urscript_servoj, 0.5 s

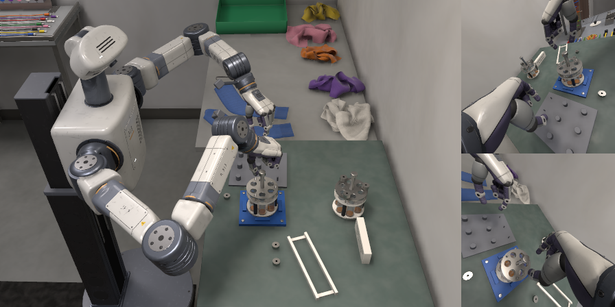R joints 94 48 -72 116 79 -76 38, 514 -110 186, 2 2 -100, 84 54 3, 23, tips 15 20 124, 15 73 125, 7 44 65, -10 42 58, -22 40 52. L joints 95 55 -84 120 85 -54 31, 499 98 150, -1 -20 -98, -76 63 -12, 19, tips 15 -23 124, 16 -71 125, 7 -43 74, -10 -41 66, -21 -39 59. Torso joints 618. Camera 495 -1081 1069, -6 76 -65, 100 4 -4
servoj([1.6354, 0.8389, -1.2599, 2.0331, 1.3772, -1.3231, 0.6559]) # right
rq_move(193) # right
set_thumb([0.015, 0.020, 0.124]) # right
set_index([0.015, 0.073, 0.125]) # right
set_middle([0.007, 0.044, 0.065]) # right
set_ring([-0.010, 0.042, 0.058]) # right
set_little([-0.022, 0.040, 0.052]) # right
servoj([1.6661, 0.9629, -1.4651, 2.0881, 1.4821, -0.9488, 0.5491]) # left
rq_move(203) # left
set_thumb([0.015, -0.023, 0.124]) # left
set_index([0.016, -0.071, 0.125]) # left
set_middle([0.007, -0.043, 0.074]) # left
set_ring([-0.010, -0.041, 0.066]) # left
set_little([-0.021, -0.039, 0.059]) # left
set_torso([0.618])

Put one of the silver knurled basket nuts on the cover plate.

servoj([1.5390, 1.1407, -1.1309, 1.8858, 1.6660, -1.2143, 0.2228]) # right
rq_move(192) # right
set_index([0.015, 0.073, 0.126]) # right
set_middle([0.007, 0.044, 0.074]) # right
set_ring([-0.010, 0.041, 0.066]) # right
set_little([-0.022, 0.039, 0.059]) # right
servoj([1.6620, 0.6707, -1.5524, 2.2224, 1.1908, -1.0520, 0.9021]) # left
rq_move(202) # left
set_thumb([0.015, -0.022, 0.124]) # left
set_index([0.015, -0.071, 0.125]) # left
set_ring([-0.010, -0.040, 0.066]) # left
set_little([-0.021, -0.039, 0.060]) # left
set_torso([0.619])
